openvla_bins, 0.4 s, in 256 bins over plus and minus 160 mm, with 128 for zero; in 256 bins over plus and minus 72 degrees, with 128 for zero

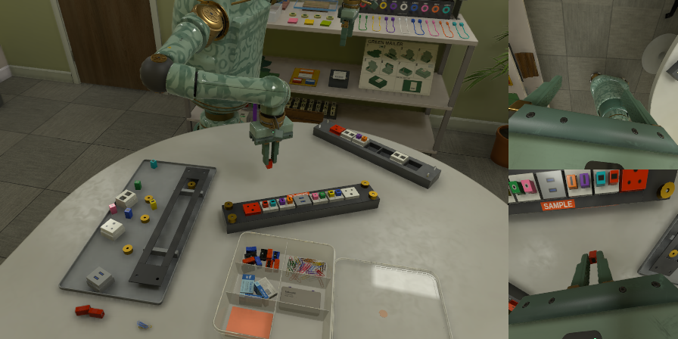R 45 -30 1122, -2 80 60, -93 21 -31, 14. L 370 -528 1575, -1 80 61, -40 55 -73, 110. Base. Camera 763, 1 -80 -61

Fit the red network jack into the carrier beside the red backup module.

195 97 170 128 117 119 17 128 128 128 128 128 128 255 128 128 128
